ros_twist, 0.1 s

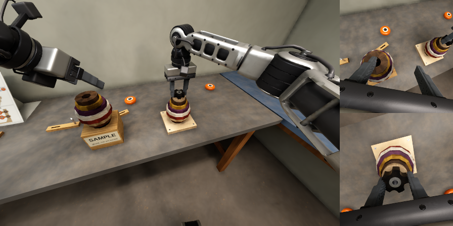R 552 -92 175, 0 0 -100, -18 98 0, 45. L 451 196 297, 60 -23 -77, -36 -93 0, 82. Base. Head -6 43. Camera 122 -9 462, 73 -8 -68, -11 -99 0

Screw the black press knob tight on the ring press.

right_twist: {linear: {x: 0.004, y: 0.001, z: 0.000}, angular: {x: 0.00, y: -0.01, z: -1.97}}
right_gripper: {position: 0.034}
left_twist: {linear: {x: 0.000, y: 0.000, z: 0.000}, angular: {x: 0.00, y: 0.00, z: 0.00}}
left_gripper: {position: 0.082}
cmd_vel: {linear: {x: 0.000, y: 0.000}, angular: {z: 0.00}}
head: {pan: 0.00, tilt: 0.00}
